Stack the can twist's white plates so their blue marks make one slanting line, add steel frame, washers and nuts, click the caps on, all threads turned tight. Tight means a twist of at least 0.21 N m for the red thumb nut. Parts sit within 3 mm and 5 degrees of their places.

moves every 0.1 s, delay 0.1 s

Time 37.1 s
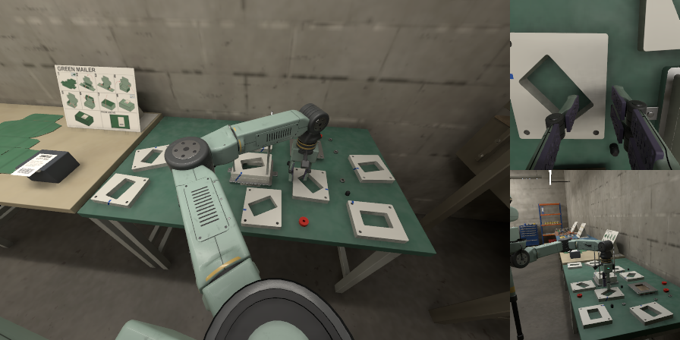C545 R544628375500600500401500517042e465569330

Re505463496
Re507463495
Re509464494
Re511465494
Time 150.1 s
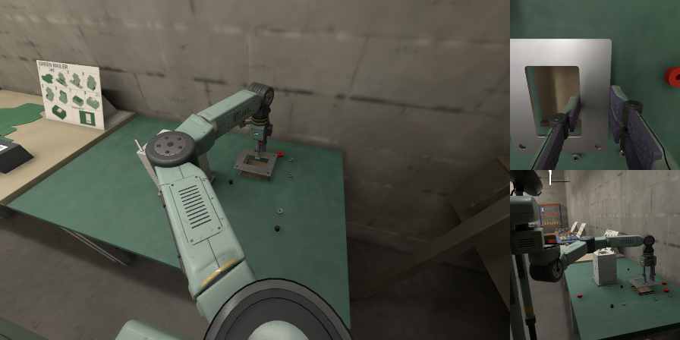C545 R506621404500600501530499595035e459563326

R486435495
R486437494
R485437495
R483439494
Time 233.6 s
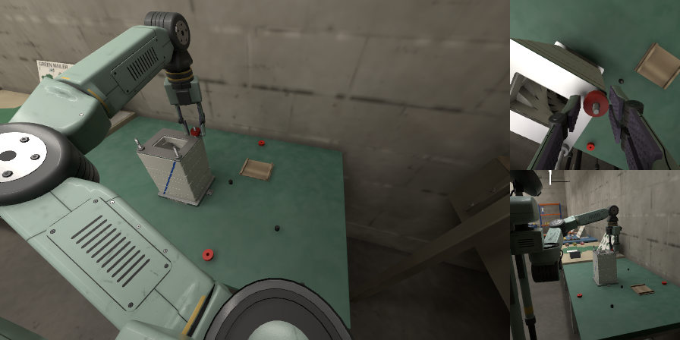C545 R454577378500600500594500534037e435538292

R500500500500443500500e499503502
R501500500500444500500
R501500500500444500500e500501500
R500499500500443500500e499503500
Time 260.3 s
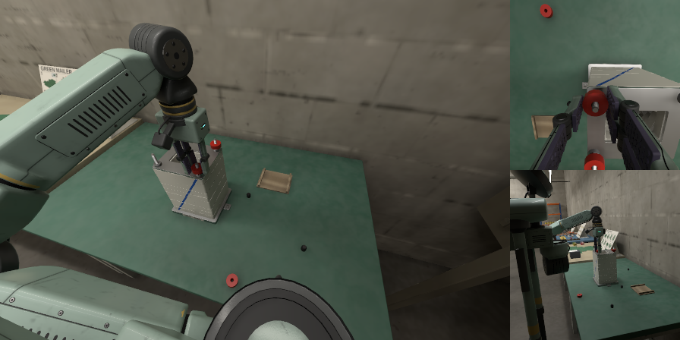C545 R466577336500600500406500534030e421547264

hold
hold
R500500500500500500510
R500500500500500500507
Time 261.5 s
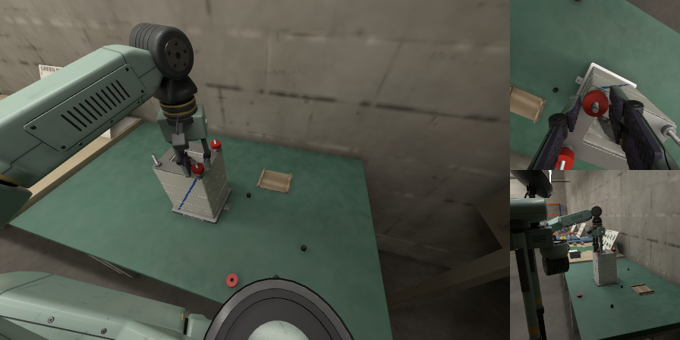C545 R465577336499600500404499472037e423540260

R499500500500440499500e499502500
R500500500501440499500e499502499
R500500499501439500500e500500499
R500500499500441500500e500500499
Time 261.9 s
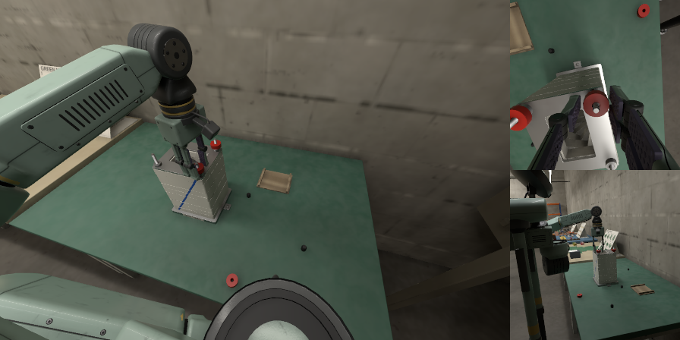C545 R465577336500600500461500408037e424540260

R499500499500440500500e500501501
R499500500500439500500e500500500
R500500500500439500500e500499499
R501500499500439499500e500501500
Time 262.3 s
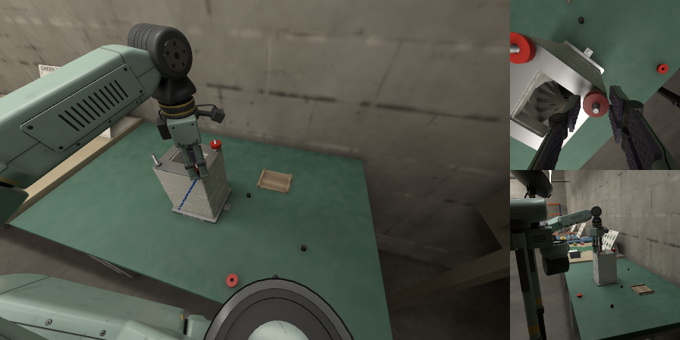C545 R465577336500600500546500411037e424540259

R501500499500439500500e499501498
R500500499500439500500e500500499
R500500500500441500500e500500500
R500500500500440500500e500500500
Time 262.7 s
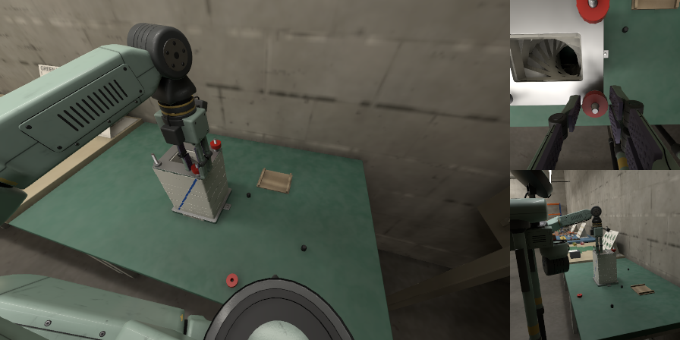C545 R465577336500600500598500480037e424539259

R501500500500440500500e500499500
R501500500500439500500e500499499
R501500500500439500500e500500500
R500500500500441500500e500500500
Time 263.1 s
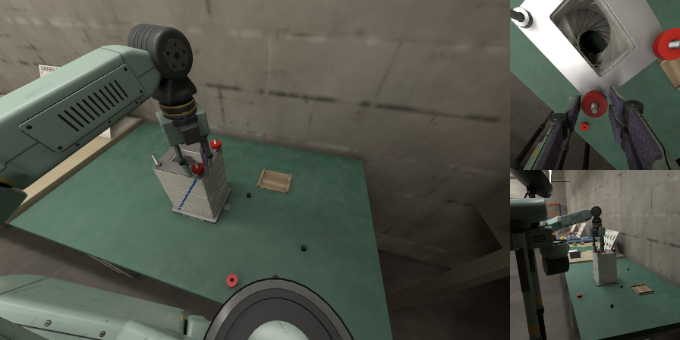C545 R465577336500600500578500563037e424539259

R500500501500440500500e500500500
R500500501500439500500e500501501
R501500501500439500500e500501501
R500500500500440500500e499502501
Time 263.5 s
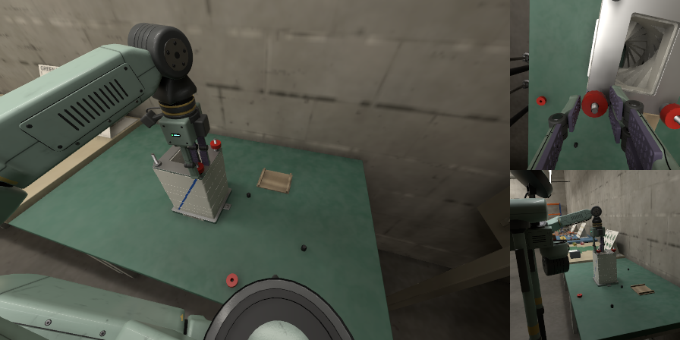C545 R466577336500600500500500600037e424539259

R500500500500443500463e499502501
R500500501500464500500
Re500500501
hold
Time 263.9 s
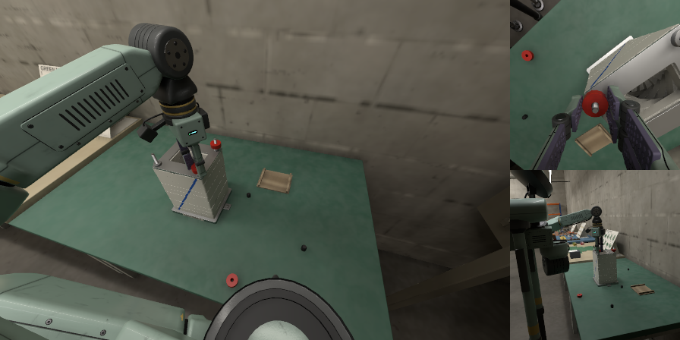C545 R466577336500600500440500580031e424539259

hold
hold
R500499500501504500500
R500499500501524500500e498505502
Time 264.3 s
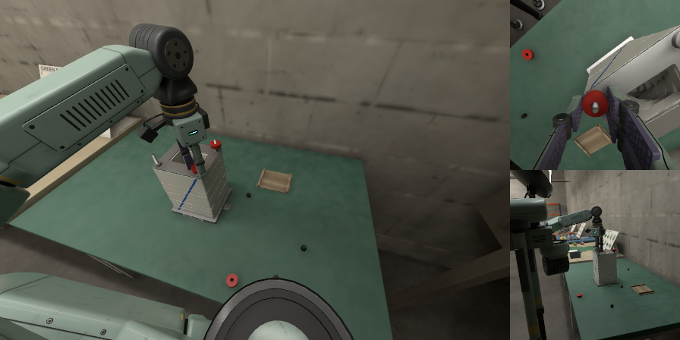C545 R466577336500600500440500580030e424540260

R500499500500547500500e497508504
R500499500500558500500e497509504
R500499500500560500500e498507503
R499500500500561500500e499502500
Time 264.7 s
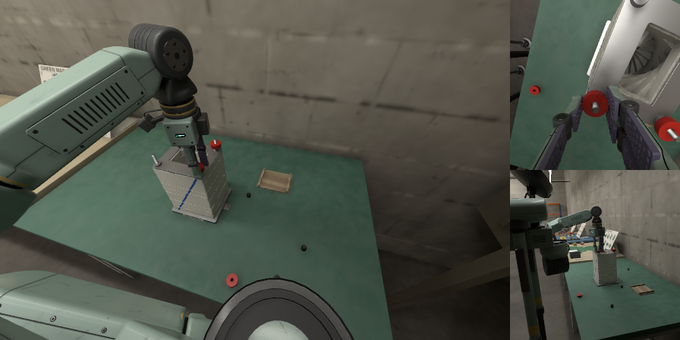C545 R466577336500600500503500600030e423543261

R499500500500560500500e500498498
R499500500500561500500e500500500
R499500500500560500500e500500500
R499500501500560500500e501497499
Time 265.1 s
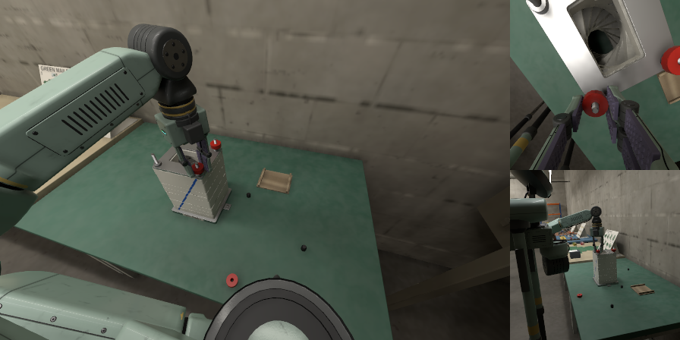C545 R465577335500600500580500561030e422543261

R499500501500559500500e500499500
R499500501500561500500e499502500
R500500501500560500500e501498500
R500500501500560500500e501498500
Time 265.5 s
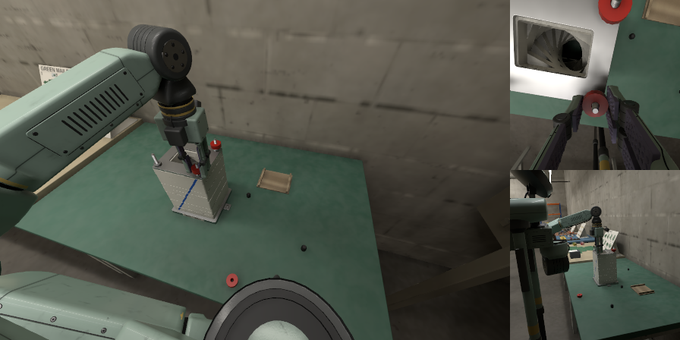C545 R465577335500600499598500478030e422543261

R500500501500561500500e500501501
R500500501500560500500e500500500
R500500501500560500500e501497500
R500500501500561500500e499502502
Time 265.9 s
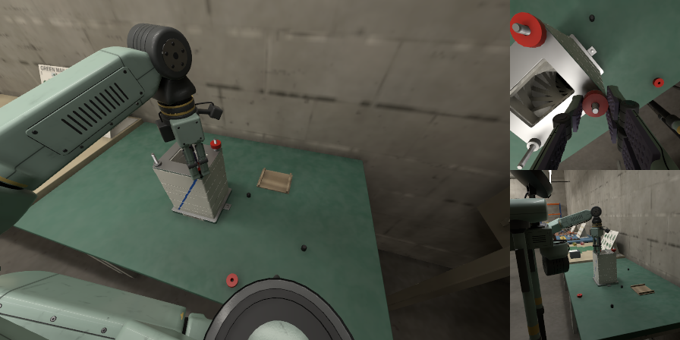C545 R465577336500600500545500411030e422543261

R501500501500560500500e500501502
R501500501500560500500e500500501
R501500501500560500500e500502502
R501500501500561500500e500500501
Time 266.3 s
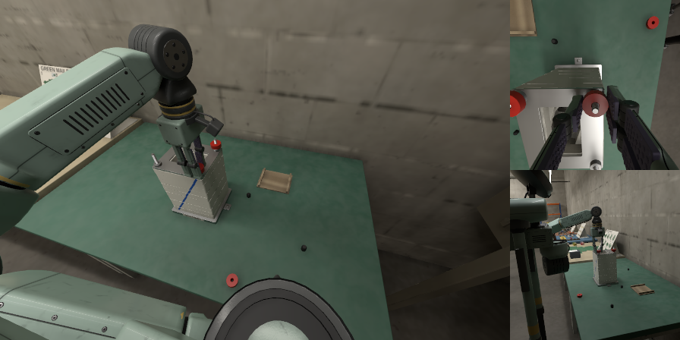C545 R465578336500600500460500408030e422544261

R501500501500561500500e501497499
R501500500500561500500e500499500
R501500500500561500500e500500500
R501500500500561500500e498509505
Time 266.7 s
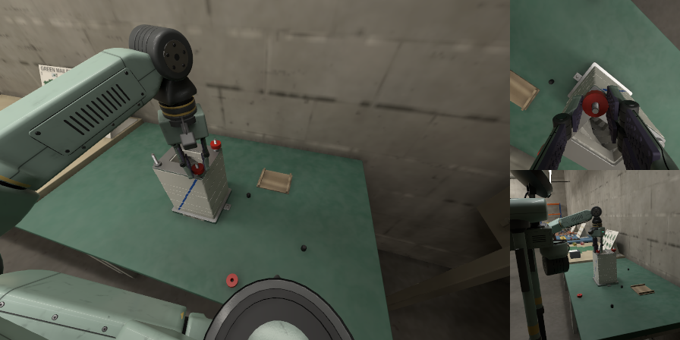C545 R465578336500600500404500474030e422544261

R501500500500556500500
R501500500500537500500
hold
hold
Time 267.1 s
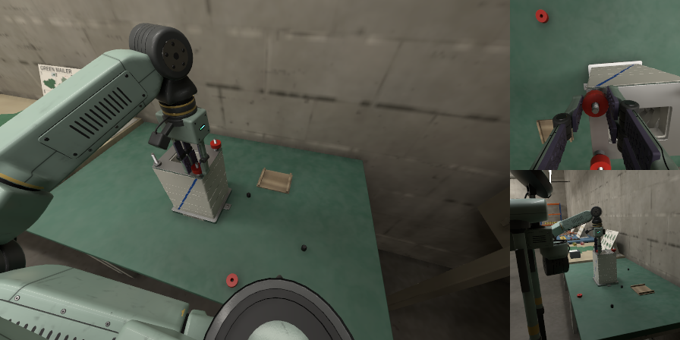C545 R466577336500600500407500537030e421549264

R500500500500500500500
hold
R500500500500500500510
R500500500500500500507
hold
R500499500
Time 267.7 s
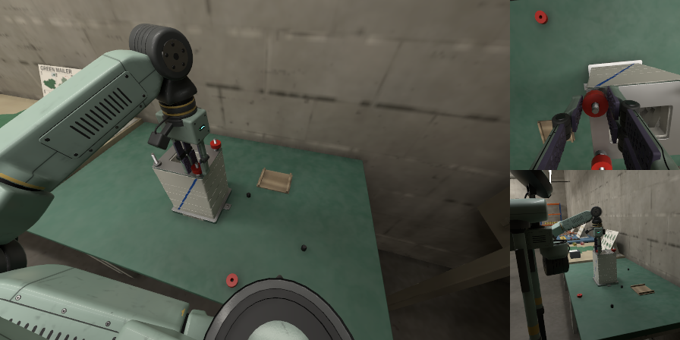C545 R466577336500600500407500537034e421549265

R500499500500496500500
R500500500500476500500e503486493
R500500500500453500500
R499500500500441500500
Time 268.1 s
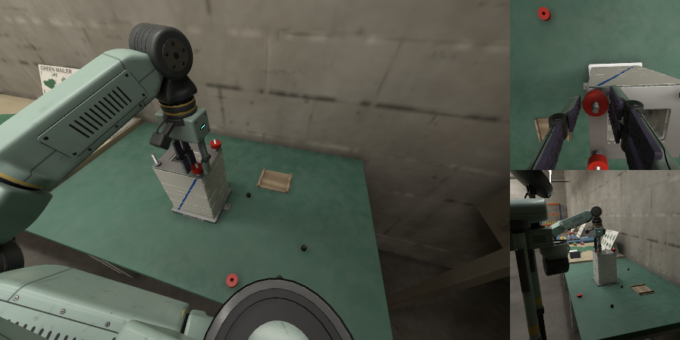C545 R466577336500600500403500524037e421547264

R499500500500440500500e506482490
R498500500500440500500e504490494
R499500500500440500500e501497498
R500500500500440500500e499502500
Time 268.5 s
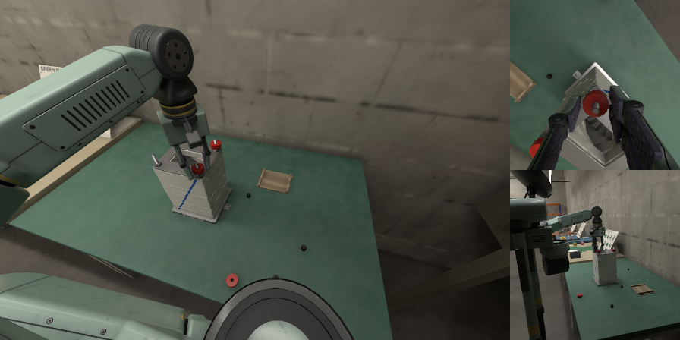C545 R465578336500600500419500441037e424539259

R500500500501440500500e499502500
R500500499500440500500e500500499
R500500499500440500500e500500499
R499500499500440500500e499502500
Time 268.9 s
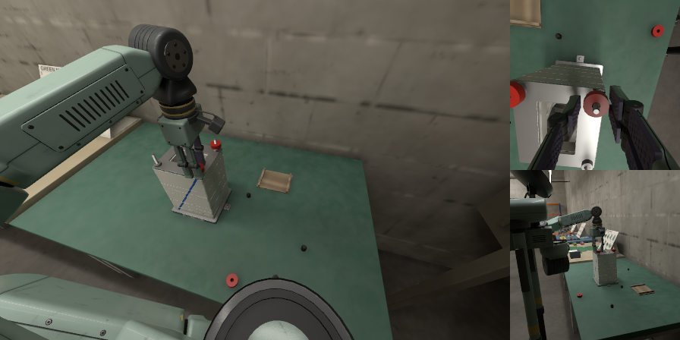C545 R465578336500600500493500400037e424539259

R500500500500440500500e499501499
R500500500500439500500e500500499
R500500499500439500500e500501499
R500500499500440500500e500499498
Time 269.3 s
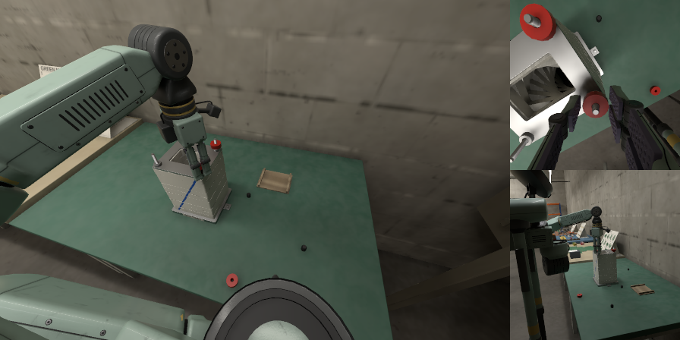C545 R465577336500600499573500432037e424539259

R501500499500439500500e500499499
R501500500500441500500e499501500
R501500500501441500500e500501501
R500500500500441500500e500500500
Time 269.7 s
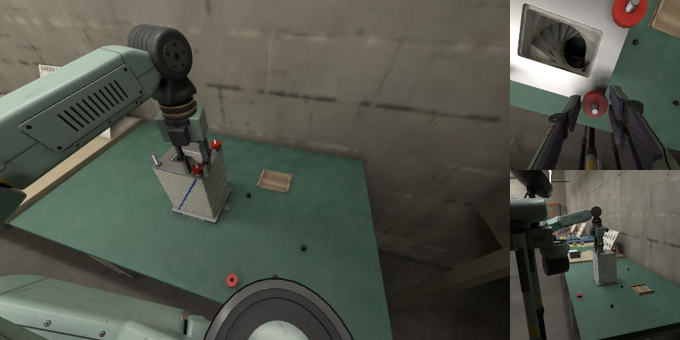C545 R465578336500600500599500513037e424539259

R500500500500439500500e500500500
R501500501500439500500e500500501
R501500501500440500500e500501501
R500500500500439500500e499502500
